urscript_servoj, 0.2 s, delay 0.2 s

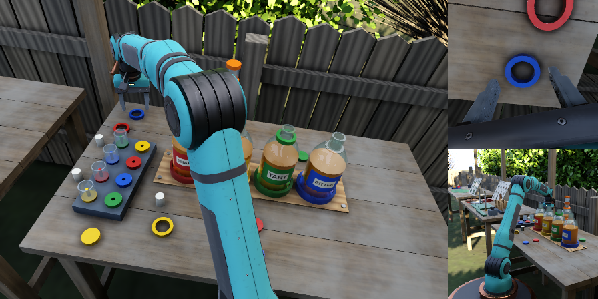R joints -18 29 80 0 71 16, 882 269 43, 0 0 -100, -3 100 0, 69. Camera -23 169 691, 70 -19 -69, -18 -98 9
servoj([-0.3156, 0.4999, 1.3890, 0.0039, 1.2467, 0.2854])
rq_move(94)

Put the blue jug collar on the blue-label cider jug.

servoj([-0.3152, 0.5111, 1.4214, 0.0039, 1.2033, 0.2848])
